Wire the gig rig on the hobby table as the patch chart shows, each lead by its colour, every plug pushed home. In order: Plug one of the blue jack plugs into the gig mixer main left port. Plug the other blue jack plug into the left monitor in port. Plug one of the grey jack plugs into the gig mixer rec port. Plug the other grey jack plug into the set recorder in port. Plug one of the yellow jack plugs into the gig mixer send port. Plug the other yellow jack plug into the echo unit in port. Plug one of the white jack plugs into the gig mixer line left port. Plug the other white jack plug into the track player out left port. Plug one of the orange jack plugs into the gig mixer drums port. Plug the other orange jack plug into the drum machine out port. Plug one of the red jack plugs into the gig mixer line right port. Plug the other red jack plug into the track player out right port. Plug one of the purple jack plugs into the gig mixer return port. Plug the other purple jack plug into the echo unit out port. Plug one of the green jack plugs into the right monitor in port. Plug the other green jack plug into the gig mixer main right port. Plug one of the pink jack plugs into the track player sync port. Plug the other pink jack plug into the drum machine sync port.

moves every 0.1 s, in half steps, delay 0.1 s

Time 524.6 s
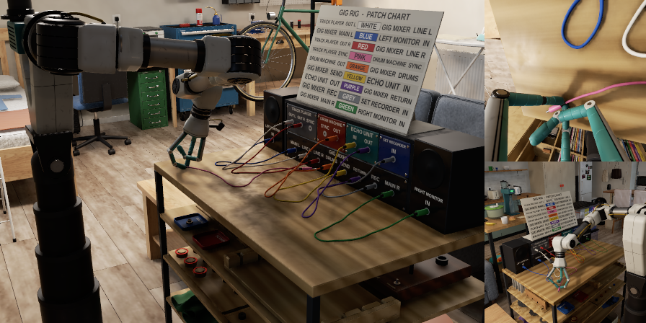C518 R452645667471595514496514401028t500491674i462478623m494505673e498544575

hold
R495504498t500502500
R495502498e500494500
R495494498
R496484497
R498464496500502500500
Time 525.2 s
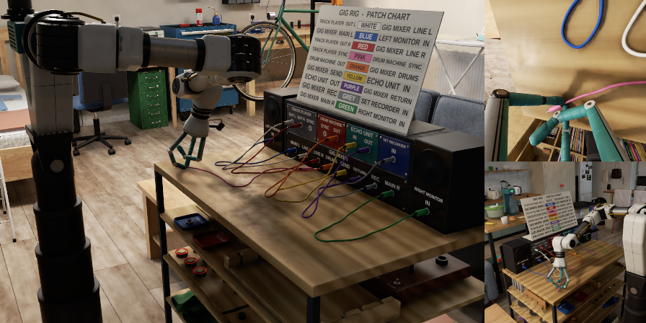C518 R452645667471595514496513401028t500490674i462478623m494505673e498542575

R504446494500506500500
R512434487500516500500
R520430478498526501500
R530432471498536501500
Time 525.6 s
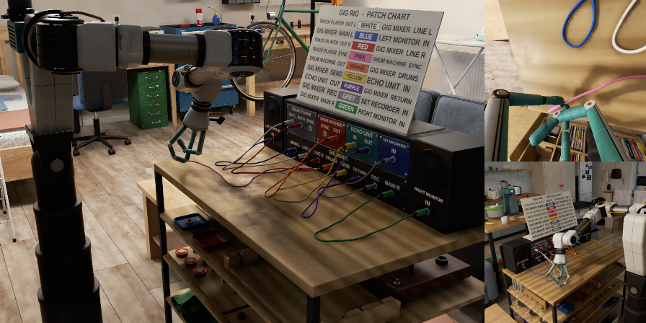C518 R453637666471595515491513401028t500490675i462478623m494505673e499537570

R536432466500542500500e516454435
R537434463500544500500
R539434462500546500500
R539434462498546501500
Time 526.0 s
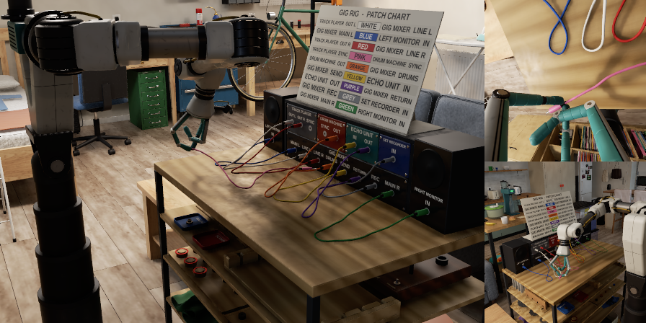C518 R461625660476595522466513407028t500490675i462478623m494505673e502530559

R539434462498546501500
R539436462498546501500
R539436462500548500500
R541438461500548500500
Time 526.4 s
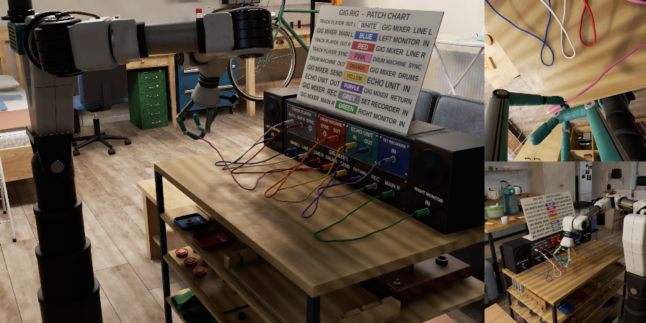C518 R467616655482595527445513417028t500490675i462478623m494505673e503524548

R541438461499548498500
R542440459498546501500
R542440459498546501500e491462435
R542442459500546500500e490468436
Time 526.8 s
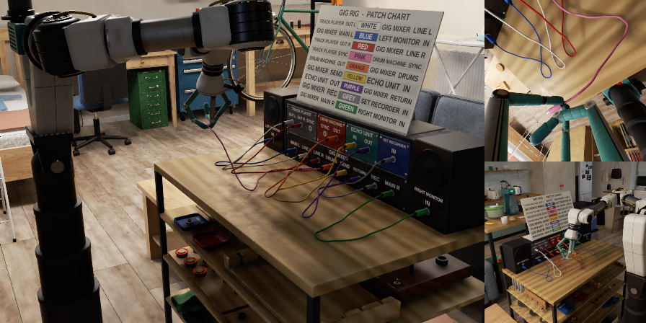C518 R475606649489595531425513435028t500490675i462478623m494505673e502519537

R542440459499546498500e488466441
R539442458497546499500
R542440459497546499500
R540442459500546500500
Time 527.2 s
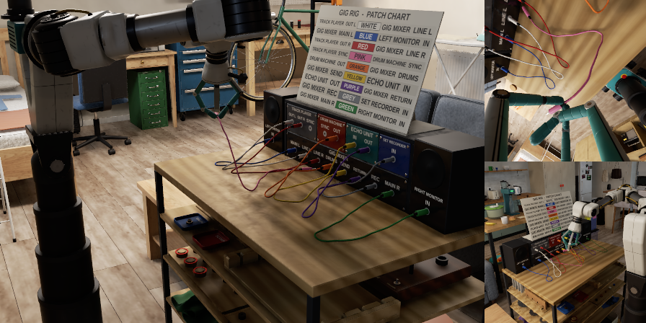C518 R483597642498595532411513457028t500490675i462478623m494505673e500514528

R540440459500548500500
R540440459500548500500
R536438461498546501500
R529434465497546499500
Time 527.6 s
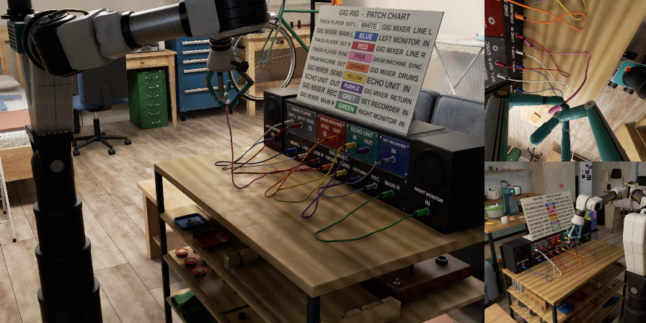C518 R490587635506595532402513482028t500490675i462478623m494505672e498510521

R518428469499546498500e482460473
R506424472499548498500
R499420476500548500500
R493418477498546501500
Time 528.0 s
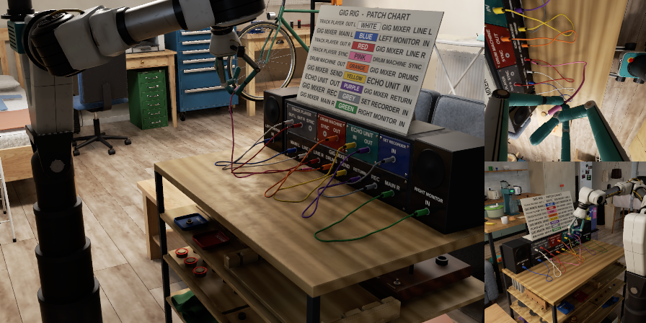C518 R494575629516595529401513511028t500490675i462478623m494505672e495504518

R492416479498546501500
R487418480497542499500
R486422480499536498500e479452495
R481428480500526500500e478458489
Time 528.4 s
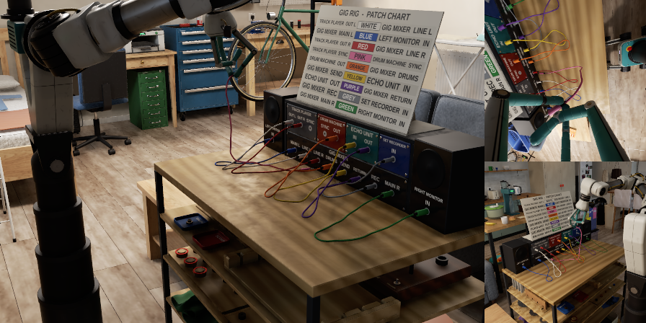C518 R494562625522595524407513534028t500490675i462478623m494505672e492496518

R477434482500516500500
R476440483
R475444486
R478454489
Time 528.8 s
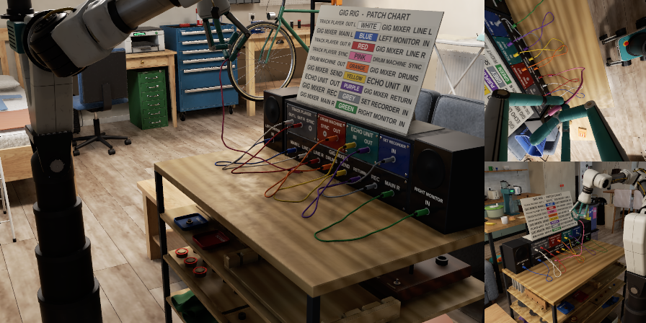C518 R491553622524595522410513541028t500490675i462478623m494505672e489490516

R482464491
R487480496498500501500
hold
hold
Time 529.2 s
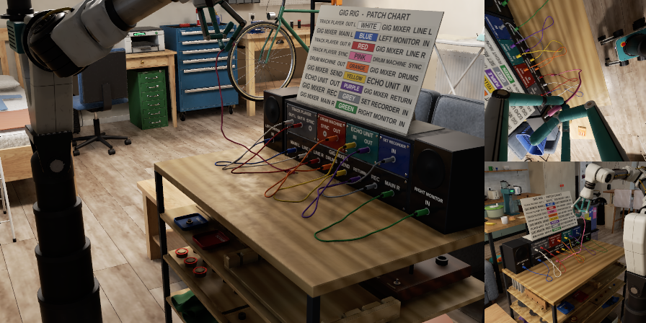C518 R489548620523595522410513541028t500490675i462478623m494505672e488488516

R496496502
hold
hold
hold
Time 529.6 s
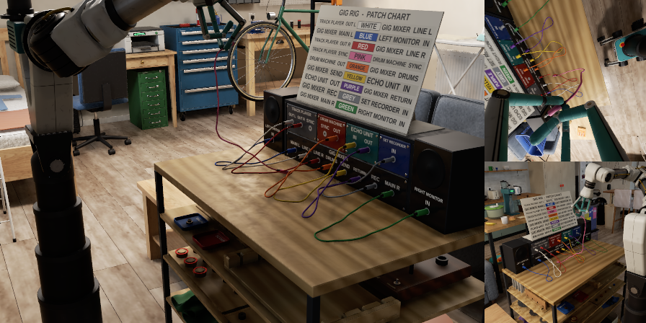C518 R489548620523595522410513541028t500490675i462478623m494505672e488488516

hold
hold
hold
R493492499
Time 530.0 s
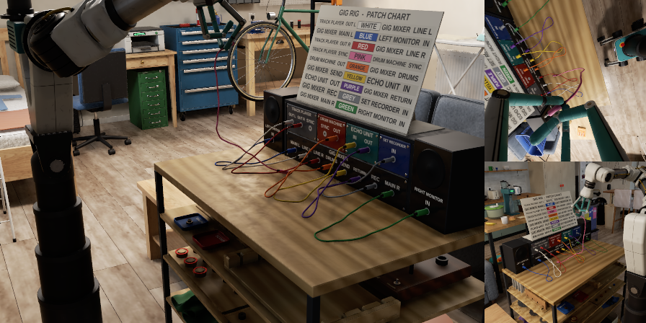C518 R489548620523595522410513541028t500490675i462478623m494505672e488488516

R490486498
R484474495
R480464492
R474458489
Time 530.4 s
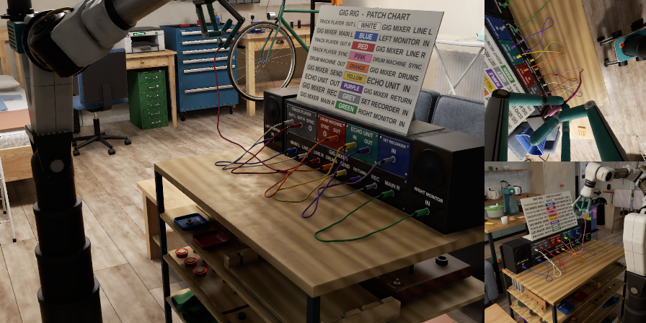C518 R488545620523595522410513541028t500490675i462478623m494505672e487487515

R469456487e482480482
R460464482
R451472483
R444482479
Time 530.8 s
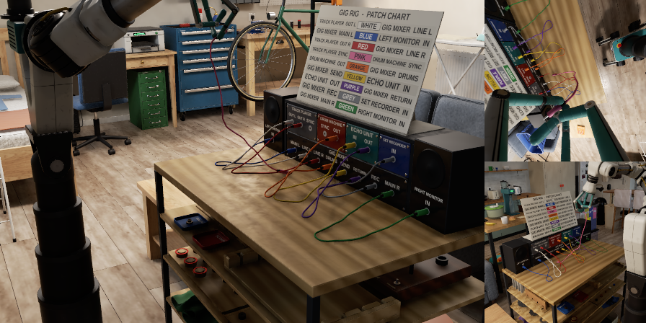C518 R482539617523595522410513541028t500490675i462478623m494505672e485483513

R440488479
R440492479
R443492480
R453494483e485490483
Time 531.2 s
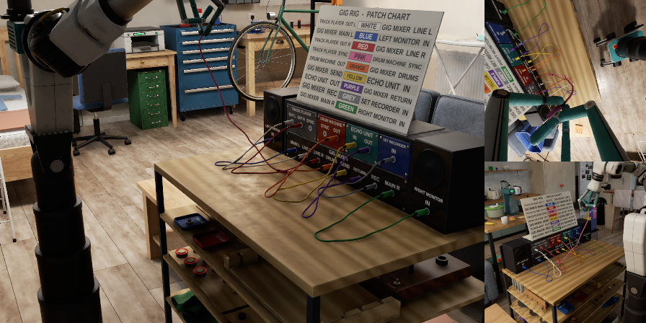C518 R474537614524595522410513541028t500490675i462478623m494505672e482481512

R465494489
R479496495
hold
R494498501500500500500
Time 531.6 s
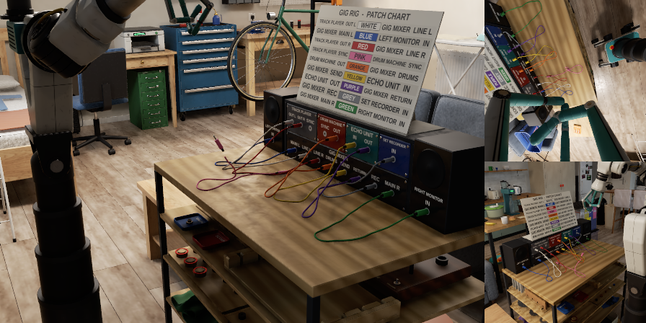C518 R469537612524595522410513541025t500492674i462478623m496502670e481479511

hold
hold
hold
hold
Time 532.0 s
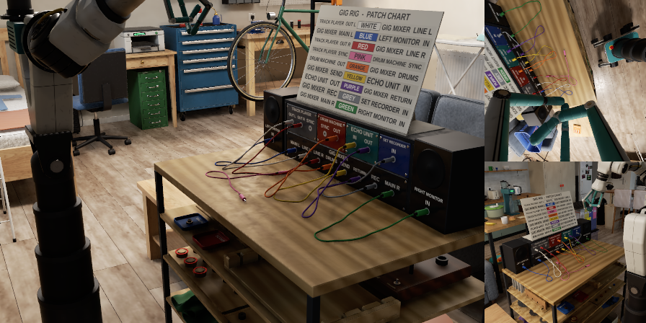C518 R469537612524595522410513541025t500492674i462478623m496502670e481479511

R498500501t500504497i502501505m504498497
R505512506500502500500t500502493i538522538m499501497
R514528515500504500500t500496494i543525539m494503498
R532554528500508500500t500492496i538522530m491504499
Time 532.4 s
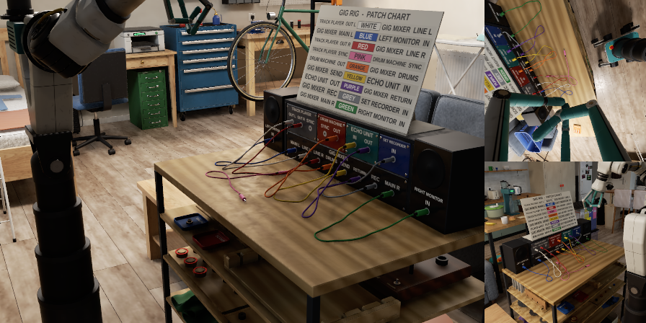C518 R469538612524595522410513541010t500493670i481489648m496503668e482480511

R550576540500510500500i521512512
R562594547500512500500e539542532
R569604552500514500500e541546537
R572608553501514497500i502501501e541550540
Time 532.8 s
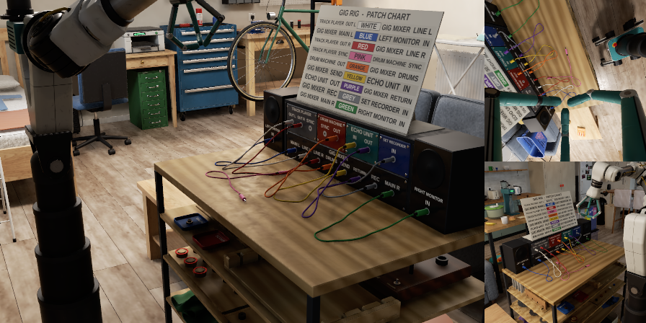C518 R479552619524595520413512547015t500485668i512507667m488507668e487485518

R572610553501514497500e540556543
R572610553501514497500e539560545
R573610555502514499500e537560546
R573610555502514499500
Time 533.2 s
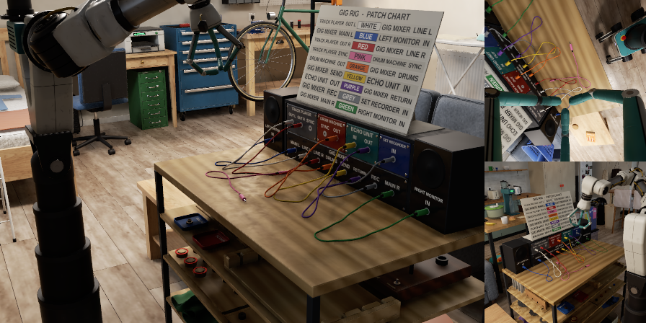C518 R492570628526595517417513554016t500485668i512507668m488507668e494494527

R573610555502514499500
R574612552501514497500
R574610552501514497500
R574610552501516497500e522562556
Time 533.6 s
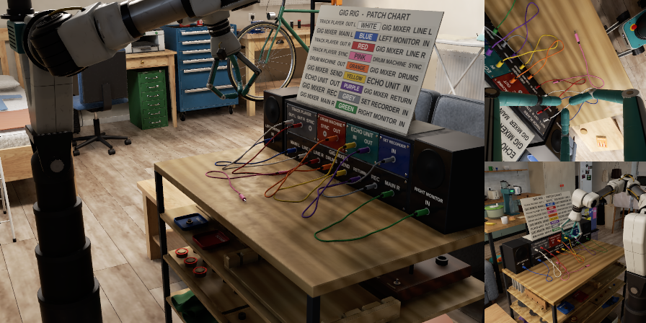C518 R504589636527595515421513561016t500485668i512507668m488507668e499504537

R573608555501514497500e518562558
R572606553501514497500e515560560
R568602550502514499500e512562554
R555582542
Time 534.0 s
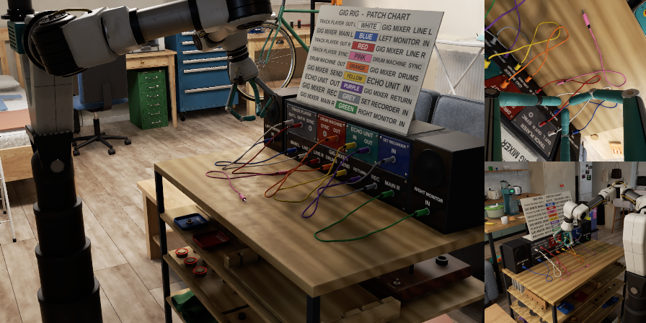C518 R515604644528595513426513566016t500485668i512507668m488507668e502513547

R540560529504508498500
R520534517
hold
hold
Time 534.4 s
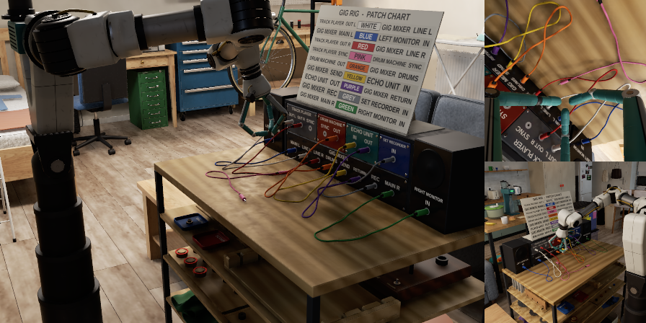C518 R522614649529595513429512569016t500485668i512507668m488507668e502519552

R498500501499500498500
R498498501
hold
Ri494496504
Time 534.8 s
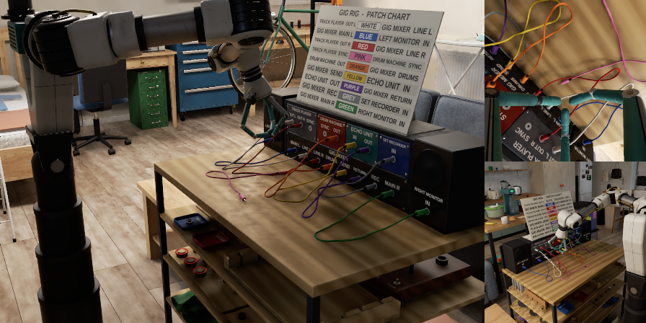C518 R522615649530595512429513569016t500485668i512507668m488507668e502519552

Ri488493493
Ri488493492
Ri488493491
Ri489494491
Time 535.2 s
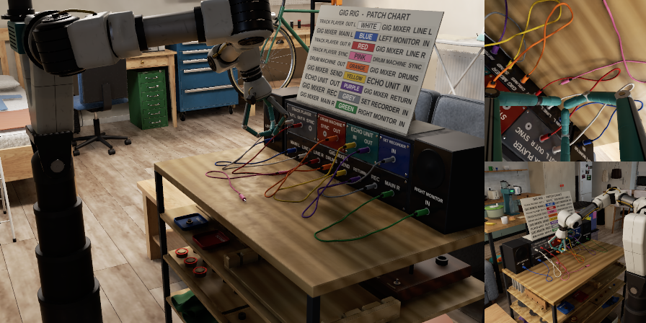C518 R522615649530595512429513569007t500485668i499499661m488507668e502519552

Ri489494490
Ri490494490
Ri491495489
Ri491495489
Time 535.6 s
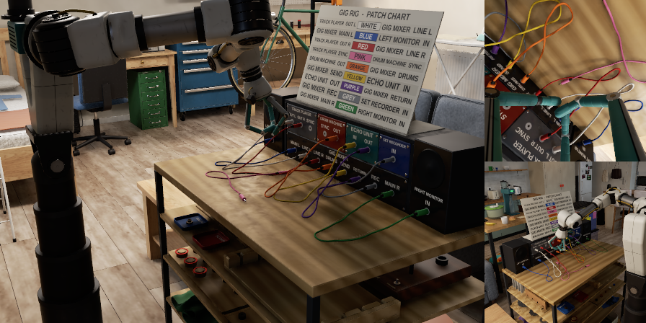C518 R522615649530595512429513569017t500485668i487492650m488507668e502519552

Ri492496489
Ri492496492
Ri493496493
Ri493496494
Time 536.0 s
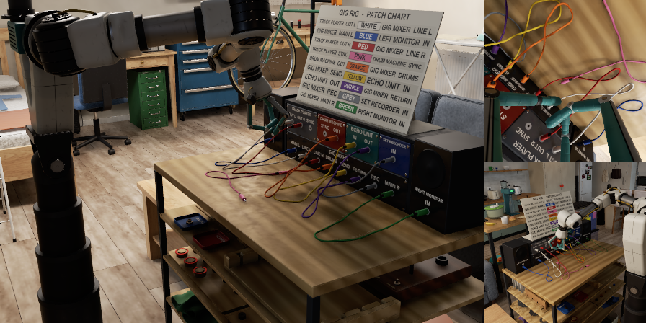C518 R522615649530595512429513569025t500485668i476487637m488507668e502519552

Ri493496494
R498500501500502500500i497498497
R504514503500506500500i497498497
R513532504500512500500i497498497
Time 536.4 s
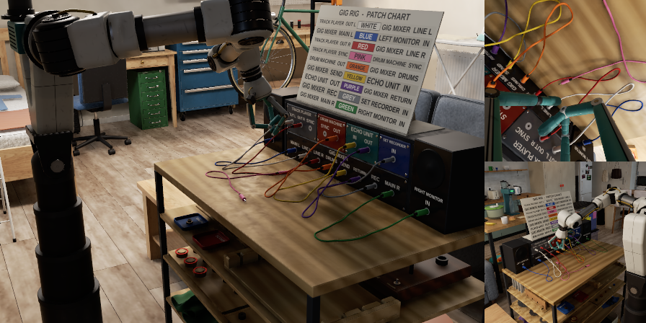C518 R522615649530595512430513570030t500485668i469482631m488507668e502519552

R522552507500516500500i497498497
R529564508500520500500i497498497
R527570509500520500500i497498497
R523570506500518500500i497499496e498540528
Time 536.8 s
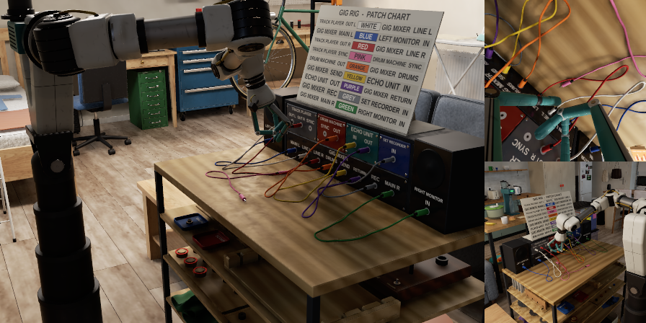C518 R527625650530595509437513577033t500485668i465480627m488507668e502526556

R516568505i497499496
R511564503i498499497
R505558504
R502554504
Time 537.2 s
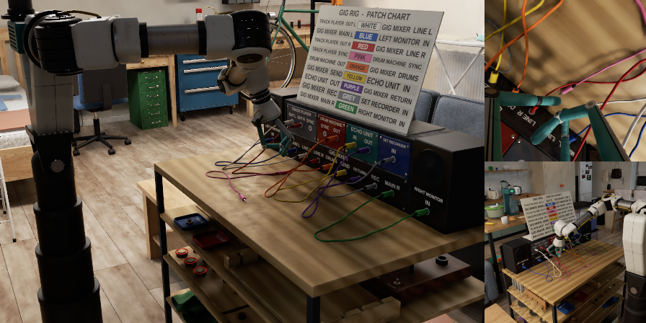C518 R529635650531595507441513580035t500485668i463479623m488507668e502531560

R502544504
R500534500
R500524500
R498520501
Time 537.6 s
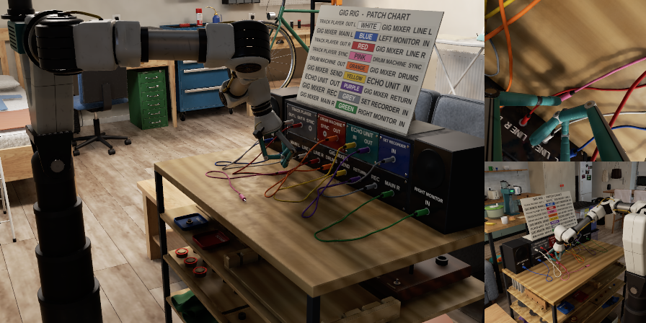C518 R530642651531595507441513580036t500485668i462478623m487507668e502536561

R496518502
R496514502
R493510499
R490506498
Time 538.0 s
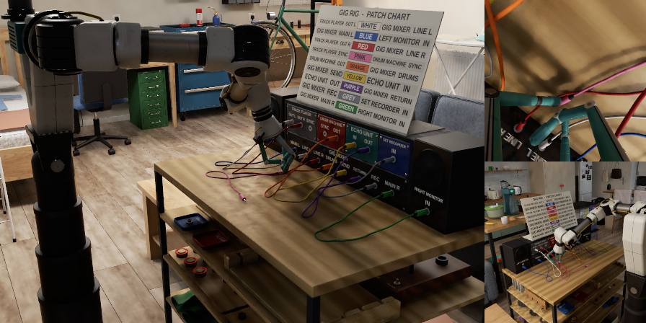C518 R530645651531595508441513580036t500485668i462478623m487507668e501538562

R487504497
R487502496
R484502495
R484500495
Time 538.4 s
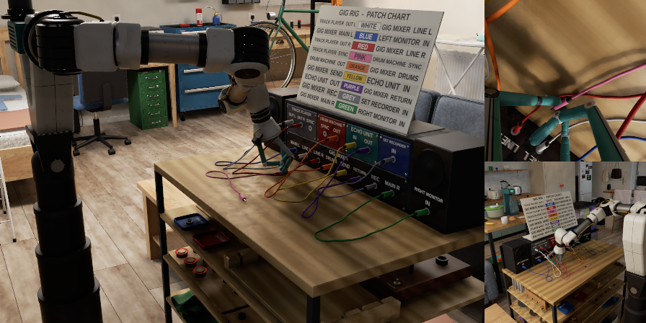C518 R528646650531595508441513580036t500485668i462478623m487507668e502538561

R484498495
R484498495
R484498495
R487498496
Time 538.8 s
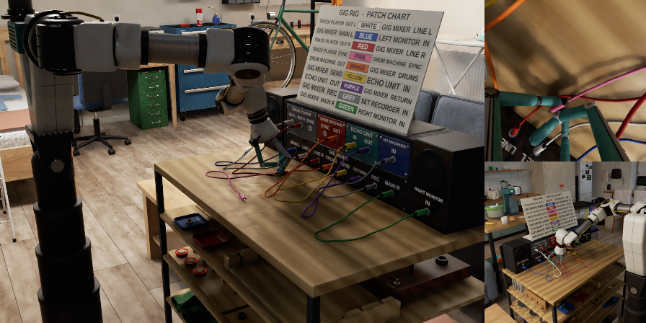C518 R526646649531595508441513580036t500485668i462478623m487507668e502538560

R489498497
hold
R494498501
R495498503
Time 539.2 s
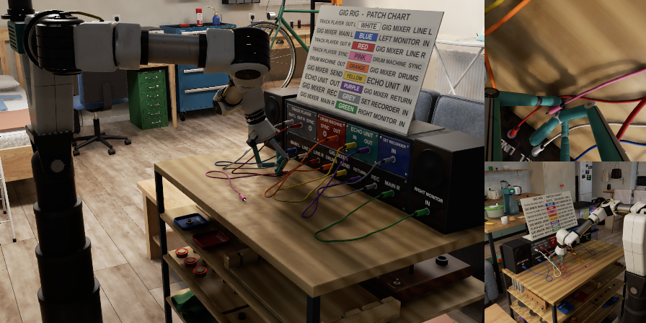C518 R525646649531595508441513580036t500485668i462478623m487507668e502538560

hold
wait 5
Rt500502502m503499502
hold
Rt500502502
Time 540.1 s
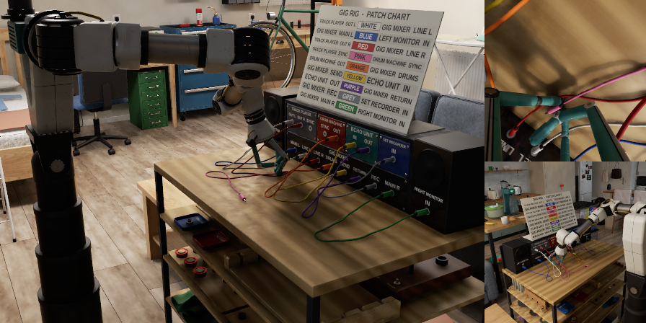C518 R525646649531595508441513580034t500486669i462478623m489507669e502538560

Rt500502502m503498502
Rt500502502
Rt500502502m503498501
Rt500502502m504498499
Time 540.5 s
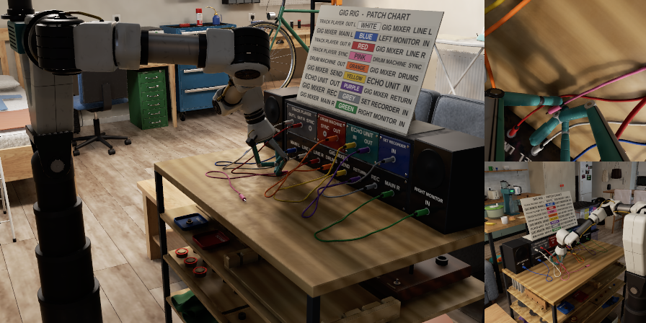C518 R525646649531595508441513580030t500488671i462478623m492505672e502538560

Rt500502502m505497499
Rt500502502
Rt500502502m504497498
hold
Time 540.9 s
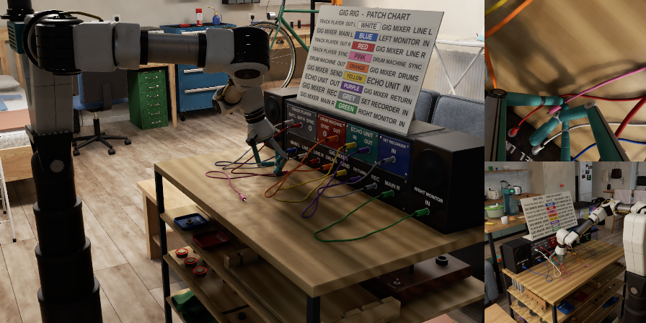C518 R525645649531595508441513580028t500489673i462478623m495504672e502538560

Rt500502502
hold
Rt500502501m502496498
R497506504
